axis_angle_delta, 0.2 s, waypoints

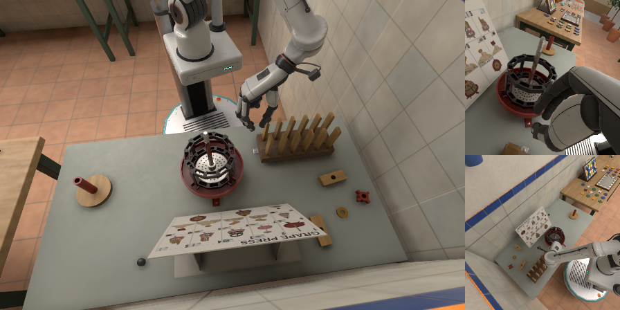R 564 61 205, 27 -7 -96, -27 -96 0, 15, tips 22 50 175, 33 86 177, 9 86 177, -14 57 92, -30 55 83. Base. Camera 945 -193 806, -44 19 -88, 39 92 0

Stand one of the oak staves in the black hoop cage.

position: 2.6 3.0 -0.7; rotation: 0.87 -0.07 0.48 0.3; gripper: 2.5; thumb: 0.0 -0.6 0.2; index: 0.0 0.3 0.1; middle: 0.0 0.3 0.1; ring: 0.0 0.0 0.2; little: 0.0 0.0 0.2
base: 0.0 0.0 0.0
